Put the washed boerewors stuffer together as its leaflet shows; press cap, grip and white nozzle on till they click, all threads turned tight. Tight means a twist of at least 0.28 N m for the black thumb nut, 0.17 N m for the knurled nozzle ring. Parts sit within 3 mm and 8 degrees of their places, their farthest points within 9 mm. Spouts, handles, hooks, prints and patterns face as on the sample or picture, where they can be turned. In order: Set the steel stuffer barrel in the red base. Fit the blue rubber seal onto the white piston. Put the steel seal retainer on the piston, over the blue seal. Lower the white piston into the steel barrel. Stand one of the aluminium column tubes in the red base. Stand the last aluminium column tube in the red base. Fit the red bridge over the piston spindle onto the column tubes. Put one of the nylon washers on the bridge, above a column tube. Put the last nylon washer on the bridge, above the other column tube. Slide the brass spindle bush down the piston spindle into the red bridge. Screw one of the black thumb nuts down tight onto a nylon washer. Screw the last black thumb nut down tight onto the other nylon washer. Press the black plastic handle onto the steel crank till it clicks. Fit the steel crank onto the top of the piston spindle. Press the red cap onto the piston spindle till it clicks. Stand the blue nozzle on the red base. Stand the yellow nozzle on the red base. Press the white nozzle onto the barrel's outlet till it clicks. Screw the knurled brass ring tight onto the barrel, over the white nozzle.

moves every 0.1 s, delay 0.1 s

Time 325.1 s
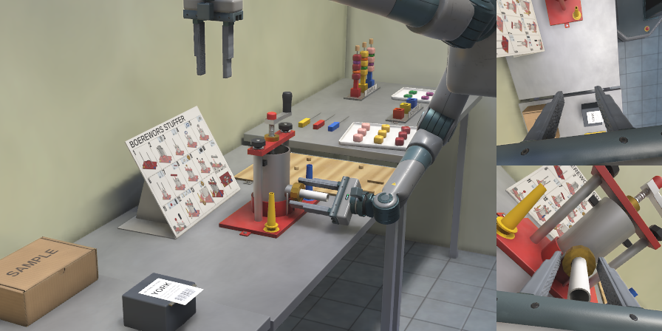C519 R533707787411500546532428562066e638666816 L481605705500600500589500454057e523535631

R501499500556500472500
R501499500543500478500
R501499500532500484500
R501499500525500486500
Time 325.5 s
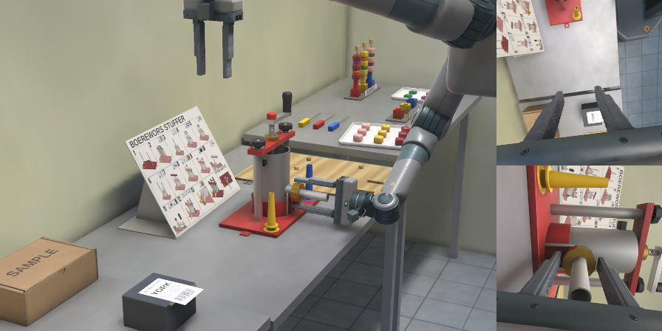C519 R533707788411500546502400503066e634665818 L481605705500600500589500454057e523535631

R501499500523500488500e488494503
R501499500522500489500e467485507
R503499499519500490500e450476508
R503499500516500492500e446473505
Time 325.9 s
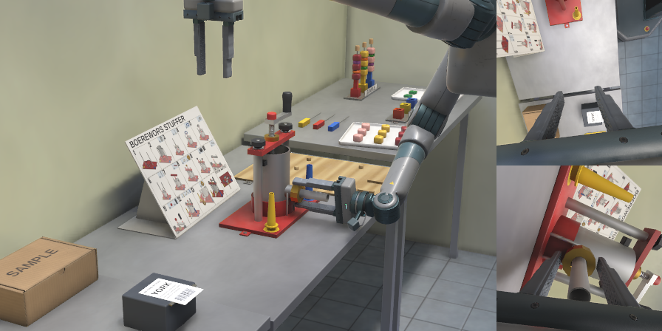C519 R533707787411500545487404475066e630663819 L481605705500600500589500454057e523535631

R504499502510500495500
Re479489500
R503499502
R502498501500501500460
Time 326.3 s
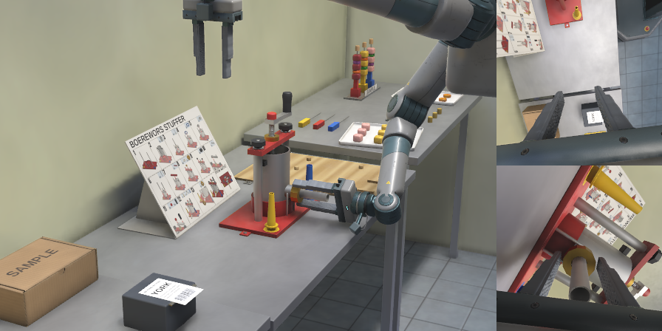C519 R534707787411500545481410461066e617656821 L481605705500600500589500454057e523535631

R501499500500501500460
R501499500500500500460
R501499500500500500490
R501499500500500500490
R501499500500500500490
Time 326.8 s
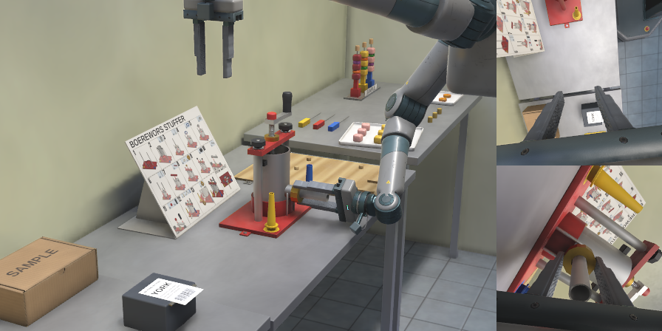C519 R534707787411500545480410461055e616656821 L481605705500600500589500454057e523535630

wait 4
R501499500481500510500
R501499500462500519500
R501499500448500527500
R501499500445500528500
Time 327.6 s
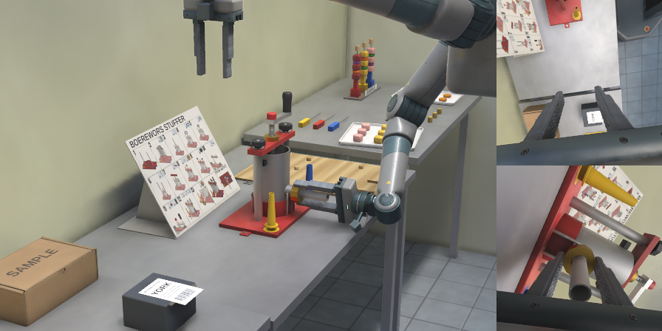C519 R534707787411500545488403477055e618657821 L481605705500600500589500454057e523535631

R501499500454500523500e513507499
R501499500465500517500
R501498500474500513500
R501498500478500511500
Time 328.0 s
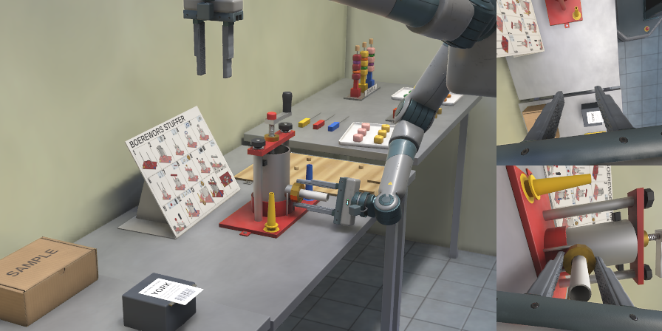C519 R534707787411499546516406530055e623660820 L481605705500600500589500454057e523535630

R501498500479500510500
R501498500478500511500
R501498500468499516500
R501498500456499522500e510504500
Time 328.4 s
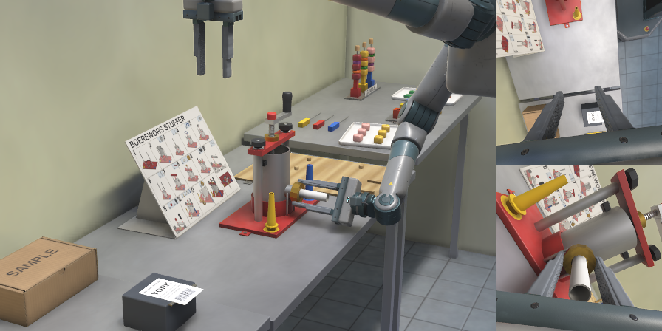C519 R534707787411499546528419552055e626661820 L481605705500600500589500454057e523535630

R501498500447499527500
R501498500444499528500
R501498500453499523500
R501498500465499517500
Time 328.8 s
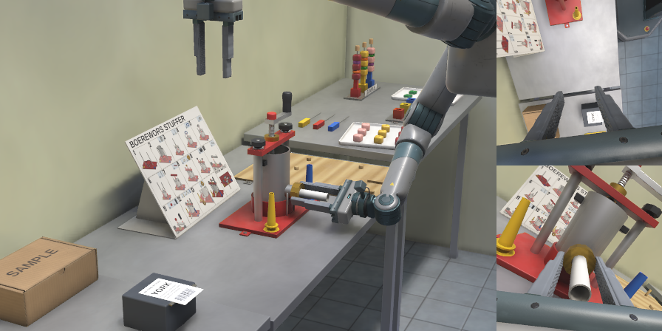C519 R534708787411499546544467584055e630663819 L481605705500600500589500454057e523535630

R501498500474500512500
R501498500478500510500e502500500
R501498500480500510500
R501498500478500511500
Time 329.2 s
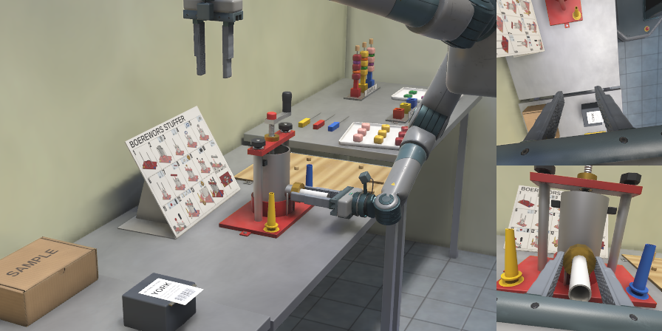C519 R534708787411500546546507589055e633664818 L481605705500600500589500454057e523535630

R501498500468500516500
R501498500456500522500
R501498501447499527500e510504498
R501498501443499529500
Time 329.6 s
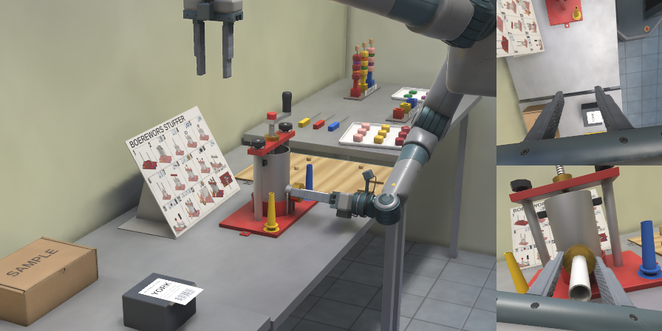C519 R534708787411500546541543580055e635665817 L481605705500600500589500454057e523535630

R501498501441500530500
R501498501441500530500e509504497
R501498501441500530500
R501498501441500530500
